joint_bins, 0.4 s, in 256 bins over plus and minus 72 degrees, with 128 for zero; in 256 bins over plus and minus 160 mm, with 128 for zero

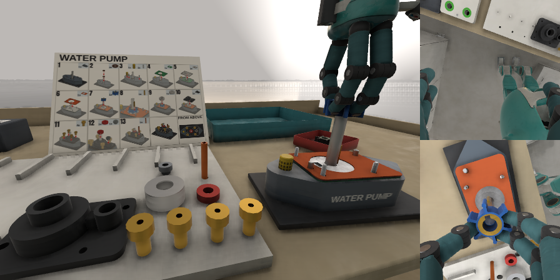R joints 76 101 -52 127 108 -91 -97, 333 -341 159, -1 -1 -100, -81 58 1, 21, tips 0 -21 146, 12 21 147, -12 13 146. L joints 138 85 -83 101 -51 114 -37, 344 275 398, 0 0 -100, 0 -100 0, 126, tips 0 75 145, 12 -74 147, -12 -74 147. Torso joints 473. Base. Head -29 18. Camera 190 -45 188, 83 -45 -31, -48 -88 0

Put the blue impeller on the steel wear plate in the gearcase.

126 128 127 129 126 130 128 12 128 128 128 128 128 128 128 128 128 128 128 128 128 128 128 128 255 128 128 128 128 128 128 128 128 128 128 128 128 128 128 128
